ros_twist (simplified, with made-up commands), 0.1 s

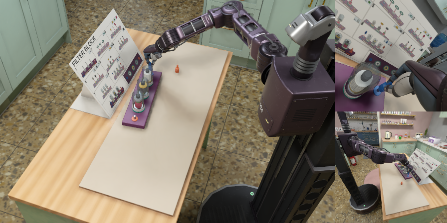R 439 -517 95, 0 0 -100, 74 -67 0, 0, tips 13 31 105, 14 46 106, 5 38 53, -9 36 47, -18 35 43. Base. Camera 562 749 1168, -11 -67 -74, -99 13 4

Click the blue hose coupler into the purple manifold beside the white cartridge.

twist: {linear: {x: -0.005, y: -0.018, z: -0.043}, angular: {x: 0.00, y: 0.00, z: 0.00}}
gripper: {position: 0.000}
thumb: {thumb_x: 0.000, thumb_y: 0.000, thumb_z: 0.000}
index: {index_x: 0.000, index_y: 0.000, index_z: 0.000}
middle: {middle_x: 0.000, middle_y: 0.000, middle_z: 0.000}
ring: {ring_x: 0.000, ring_y: 0.000, ring_z: 0.000}
little: {little_x: 0.000, little_y: 0.000, little_z: 0.000}
cmd_vel: {linear: {x: 0.000, y: 0.000}, angular: {z: 0.00}}
